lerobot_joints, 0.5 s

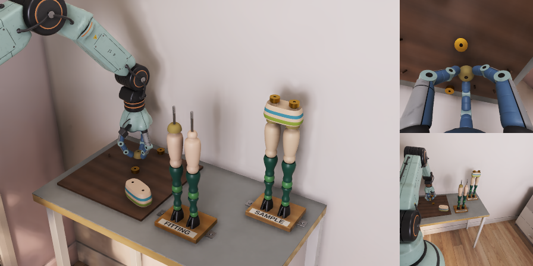R joints 3 55 78 0 40 -88, 580 -29 786, 0 0 -100, 9 100 0, 27, tips 0 -22 146, 18 11 146, -19 10 146. Torso joints 291. Camera -302 -1070 1620, 65 58 -50, 66 -75 -1
{"j1.pos": 2.7, "j2.pos": 55.5, "j3.pos": 77.6, "j4.pos": 0.3, "j5.pos": 40.0, "j6.pos": -87.9, "grip.pos": 19, "thumb_x.pos": 0.0, "thumb_y.pos": -21.7, "thumb_z.pos": 145.9, "index_x.pos": 18.5, "index_y.pos": 10.6, "index_z.pos": 146.0, "middle_x.pos": -18.9, "middle_y.pos": 10.2, "middle_z.pos": 146.1, "t1.pos": 290.6}

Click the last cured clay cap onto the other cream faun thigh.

{"j1.pos": 9.3, "j2.pos": 44.1, "j3.pos": 84.3, "j4.pos": 1.5, "j5.pos": 44.5, "j6.pos": -95.8, "grip.pos": 9, "thumb_x.pos": 0.0, "thumb_y.pos": -15.0, "thumb_z.pos": 143.5, "index_x.pos": 9.2, "index_y.pos": 5.4, "index_z.pos": 141.8, "middle_x.pos": -9.1, "middle_y.pos": 5.0, "middle_z.pos": 141.8, "t1.pos": 290.7}
